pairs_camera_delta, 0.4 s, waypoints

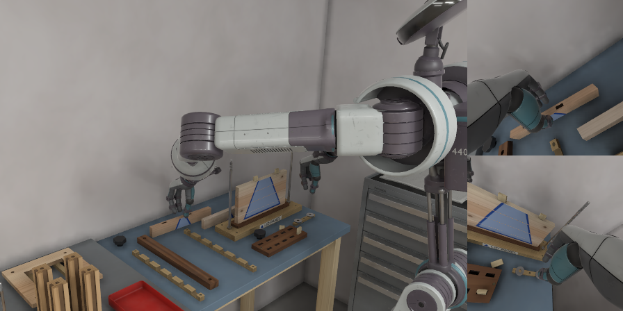R 296 124 1895, -3 94 33, -48 -30 82, 7, tips 22 39 153, 23 78 155, 9 54 93. L -199 212 1871, -4 94 34, 67 28 -69, 31, tips 21 -32 153, 30 -84 154, 6 -84 154. Base. Camera 894, 3 -94 -33

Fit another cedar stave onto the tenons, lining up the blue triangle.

R: position x=+0 y=+0 z=+0 rotation rx=-0.1 ry=+0.0 rz=-0.1 grip=-1 thumb thumb_x=+0 thumb_y=+1 thumb_z=+0 index index_x=+0 index_y=+0 index_z=+0 middle middle_x=+0 middle_y=+0 middle_z=+0 | L: position x=-3 y=+27 z=+10 rotation rx=-0.1 ry=+0.0 rz=-0.1 grip=+1 thumb thumb_x=+0 thumb_y=+0 thumb_z=+0 index index_x=+0 index_y=+0 index_z=+0 middle middle_x=+0 middle_y=+0 middle_z=+0
